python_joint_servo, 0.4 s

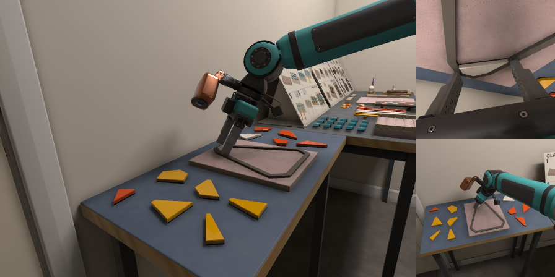R joints -33 7 98 15 50 -34, 675 445 37, 24 39 -89, -86 51 -1, 70. Camera 229 828 229, 77 -57 -29, -61 -79 -4
arm.servo_j([-0.569, 0.128, 1.718, 0.262, 0.869, -0.590])
arm.gripper.move(0.070)

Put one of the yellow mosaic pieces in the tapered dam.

arm.servo_j([-0.579, 0.119, 1.702, 0.243, 0.894, -0.552])
